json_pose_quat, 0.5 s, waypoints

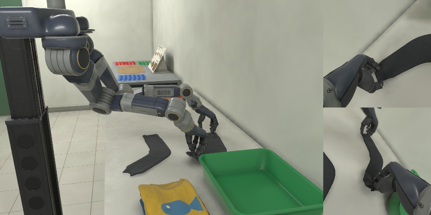R 517 -88 857, 0 0 -100, 89 46 0, 0, tips 14 41 124, 22 47 124, 5 51 126, -13 46 122, -28 49 110. L 665 170 829, 0 0 -100, -99 13 0, 36, tips 13 -21 124, 22 -72 126, 3 -72 126, -13 -71 121, -27 -73 109. Base. Camera 211 -1071 1377, 17 94 -31, 98 -18 -1
{"right": {"position": [0.517, -0.088, 0.857], "rotation": [0.001, -0.519, -0.855, -0.001], "gripper": 0.000, "thumb": [0.014, 0.041, 0.124], "index": [0.022, 0.047, 0.124], "middle": [0.005, 0.051, 0.126], "ring": [-0.013, 0.046, 0.122], "little": [-0.028, 0.049, 0.110]}, "left": {"position": [0.665, 0.170, 0.829], "rotation": [0.002, -0.660, 0.751, 0.001], "gripper": 0.036, "thumb": [0.013, -0.021, 0.124], "index": [0.022, -0.072, 0.126], "middle": [0.003, -0.072, 0.126], "ring": [-0.013, -0.071, 0.121], "little": [-0.027, -0.073, 0.109]}, "base": [0.000, 0.000, 0.000]}

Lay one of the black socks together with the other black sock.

{"right": {"thumb": [0.021, 0.082, 0.099], "index": [0.018, 0.026, 0.112], "middle": [0.005, 0.036, 0.118], "ring": [-0.013, 0.047, 0.122]}, "left": {"position": [0.665, 0.170, 0.819], "gripper": 0.034, "thumb": [0.015, -0.022, 0.125], "index": [0.021, -0.071, 0.126], "middle": [0.004, -0.071, 0.125], "ring": [-0.013, -0.072, 0.122]}}
